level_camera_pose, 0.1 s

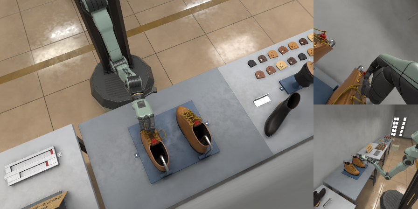R -44 1064 307, 17 62 -77, 23 -78 -58, 0, tips 22 47 129, 25 65 131, 8 54 79, -14 50 71. Camera 1236, -2 92 39, 100 2 0
R489766327517562423523422442000t500500500i500500500m500500500r500500500

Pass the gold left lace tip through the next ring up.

R489768328528567431524425438000t501503498i500496498m500500499
